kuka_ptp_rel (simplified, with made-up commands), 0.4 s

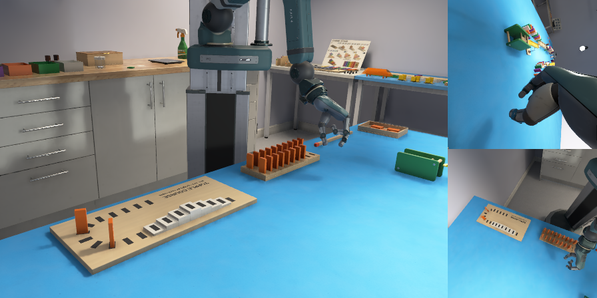R joints -45 52 117 -35 -40, 446 371 101, 45 -10 -89, 24 97 2, 17, tips 15 24 124, 15 69 125, 6 44 74. Torso joints 722. Base. Camera 1549 74 433, -95 -3 -31, -3 100 2

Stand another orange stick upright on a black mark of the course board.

GRIP(17.0)
SET_base({forward -52.5, left 6.0, turn_left -13.60})
